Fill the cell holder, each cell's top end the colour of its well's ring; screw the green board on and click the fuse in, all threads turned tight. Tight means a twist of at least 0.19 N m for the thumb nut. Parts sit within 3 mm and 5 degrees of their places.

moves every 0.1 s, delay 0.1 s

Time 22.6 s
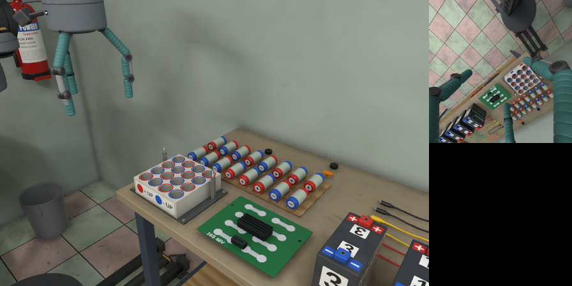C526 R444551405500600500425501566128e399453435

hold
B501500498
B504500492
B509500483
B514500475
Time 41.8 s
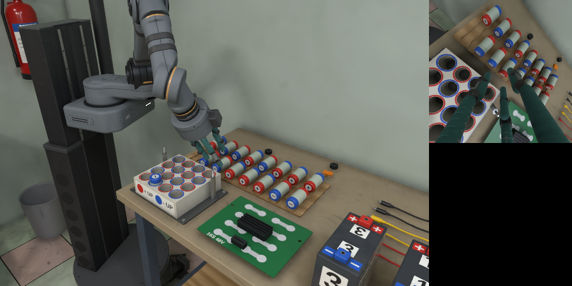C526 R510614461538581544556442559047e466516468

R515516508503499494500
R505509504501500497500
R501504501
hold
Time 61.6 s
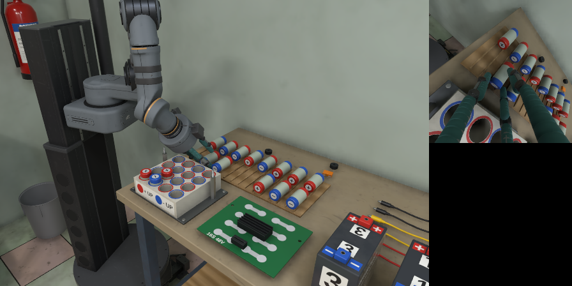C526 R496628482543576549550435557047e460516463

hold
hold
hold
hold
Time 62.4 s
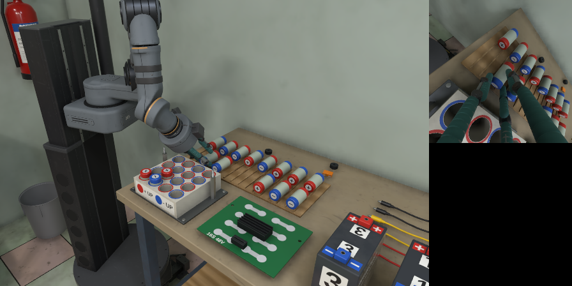C526 R496626482542576549551435557038e460514465

R495457495499502510500
R490448490498503518500
R485447487498505525500e497477547
R483459483496508530500
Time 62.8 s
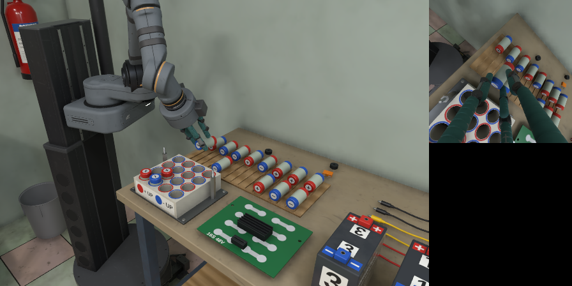C526 R492606478524586544568452556037e457501485

R481475482494509533500
R481490481491510533500
R480500480488510532500
R479504481486510531500
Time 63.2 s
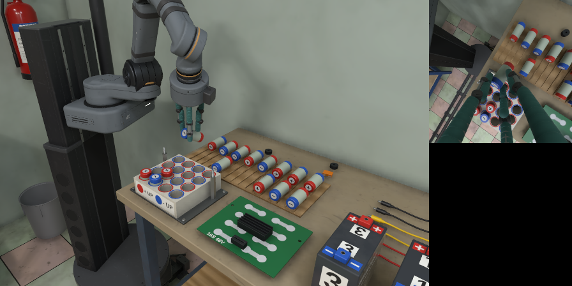C526 R484599470485594531588498547037e464502489

R479505481484509530500
R478505480482509529500
R478504480480508528500
R478504480479507526500
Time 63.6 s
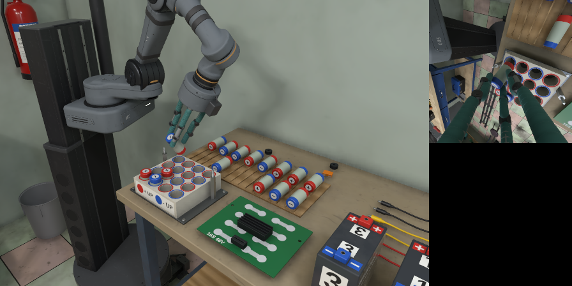C526 R474601462449585513584546529037e476508488

R479506481479506524500
R482510485482504520500
R487513489486502514500
R493512494491501507500
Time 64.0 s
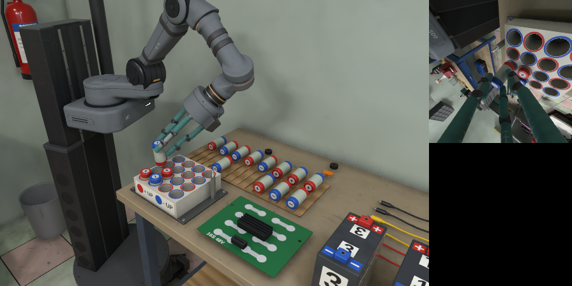C526 R466605455427568496568573507037e487516487

R497508498
R499504499499500501500
hold
R500500500
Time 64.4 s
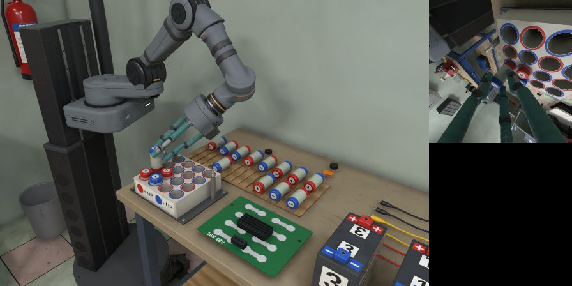C526 R466608454425566494566575504037e489518486

hold
hold
R500501500501500499500
R501503500
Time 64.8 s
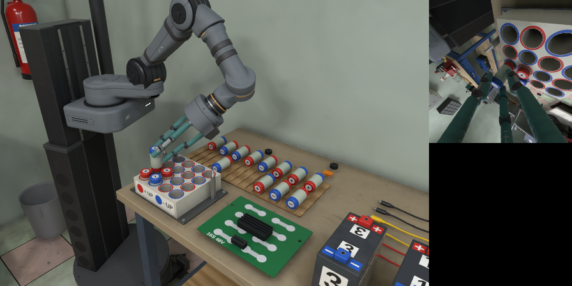C526 R466608455425566495566575504037e488518486

R500504500
R500505500
R500507500500500499500
R500508500501500497500
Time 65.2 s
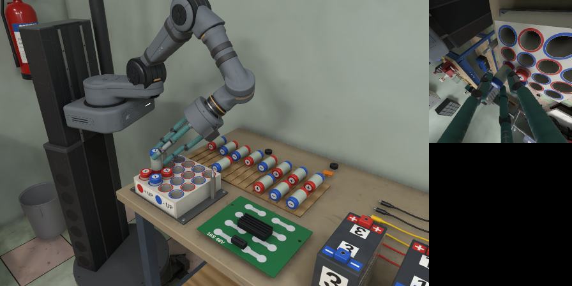C526 R466610454426567495567574505037e489519485

R501508500501500492500
R501508500500500486500
R501508500501500479500
R502507500502501474500
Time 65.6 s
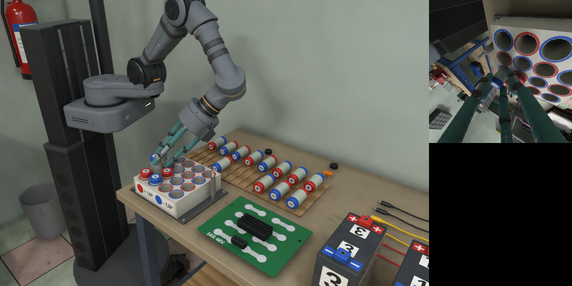C526 R466614454440580496580560506038e481513487

R501506500502501472500
R501506500502500471500
R502506500502500472500
R501506500502500475500
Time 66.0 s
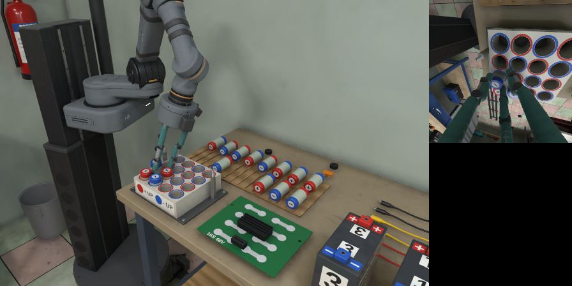C526 R466617454478597498597522506038e463502492

R501505500502500481500
R501503499501500487500
R501502499501501494500
hold
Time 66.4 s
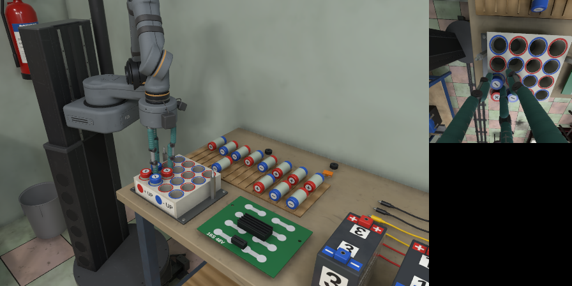C526 R465618454498600499600503507038e455499491

R502501500500500499500
hold
hold
hold
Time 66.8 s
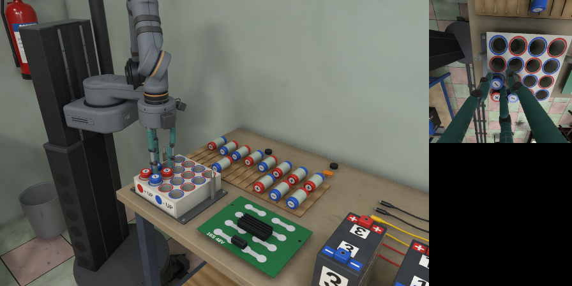C526 R465618454498600499600502507038e455499491

hold
hold
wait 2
R502500499501498499510
R502500499501497499509
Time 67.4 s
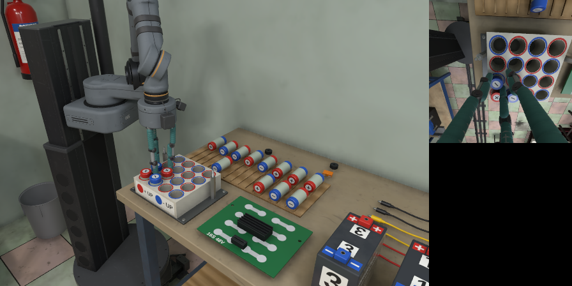C526 R465618454498600499600502508039e455499491

hold
R499499501
R499494501
R501486500
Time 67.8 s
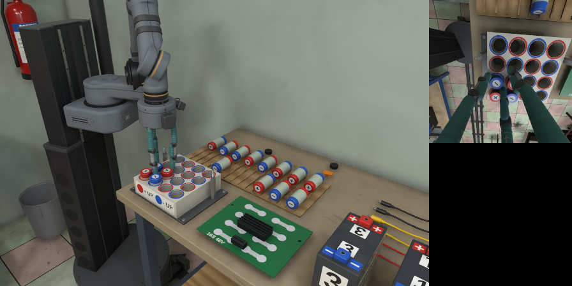C526 R465617454499600500600501509047e454499492

R507474499501498499500
R514467498503495497500
R529473496506491494500
R545485494510486491500
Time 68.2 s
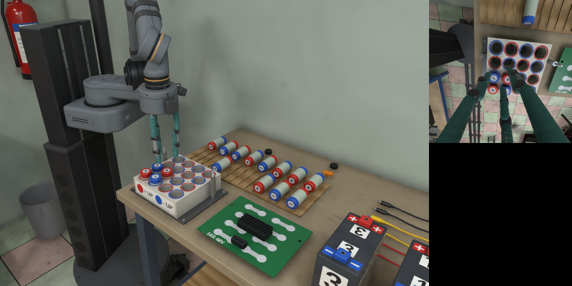C526 R472605453503600504599496516047e452497495

R556494492512483488500
R561498492511482485500
R562499492510482483500
R562501492510482481500
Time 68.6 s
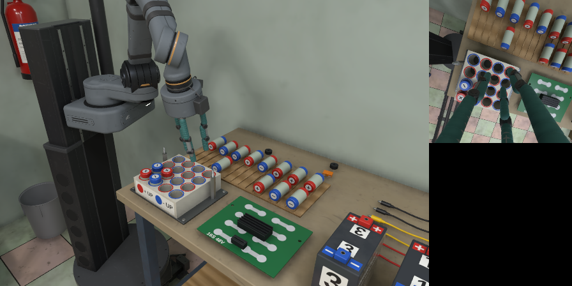C526 R497603450518596523588474539047e460503479

R562507492510483480500
R561514491508483480500
R559523492507485480500
R555529494506487480500
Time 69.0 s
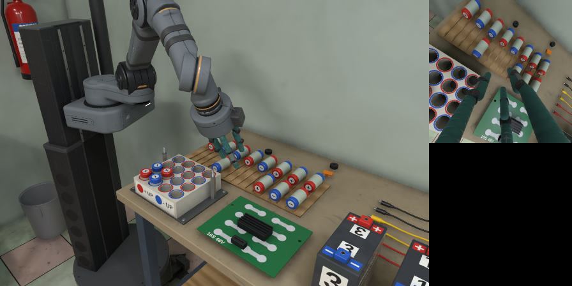C526 R523609447534584542565447554047e470518459

R541530495504491484500
R526526496502495489500
R513517499500498494500
R504509500
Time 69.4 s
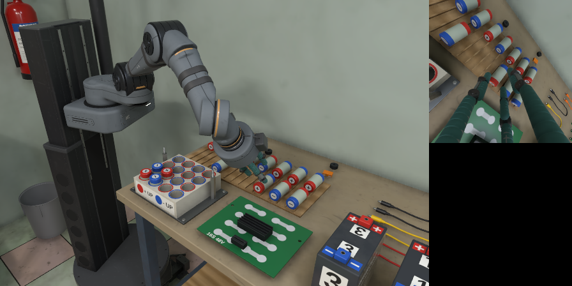C526 R536619445542576550550435557047e477532450

R501504500
hold
R500501499
hold
hold
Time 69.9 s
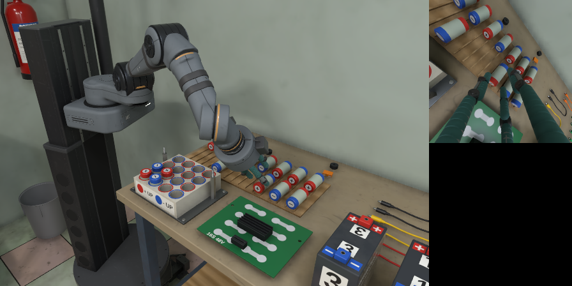C526 R536620445543576549550435557047e477532450

R500502500
R501504500
R501508501
R502512502
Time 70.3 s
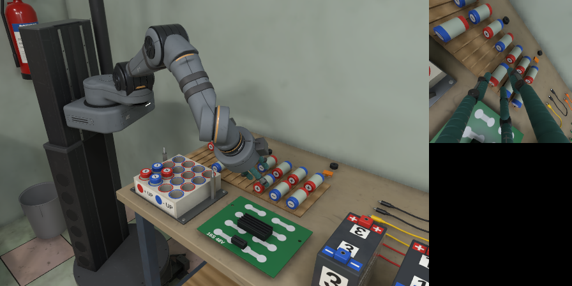C526 R536622445543576549550435557047e477533450

R502515503
R503514503
R502510502
R501505501
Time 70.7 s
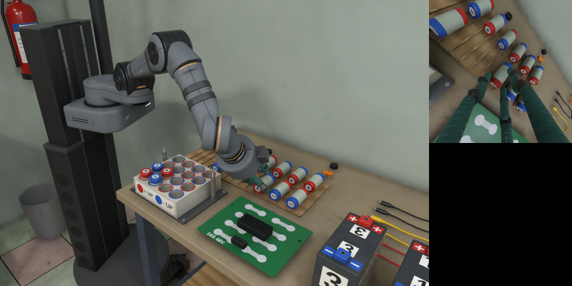C526 R537628447543576549550435557047e479536449

R500502500
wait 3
R500500500500500500481
R500501500
hold
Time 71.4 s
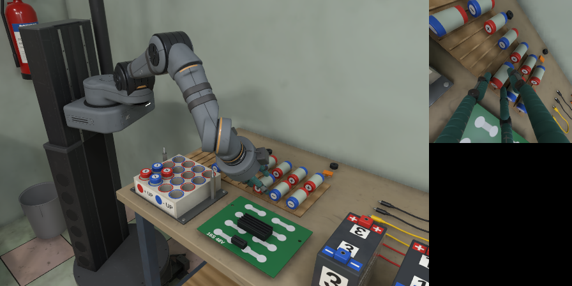C526 R537628447543576549550435557047e479537449

hold
hold
hold
R500496500
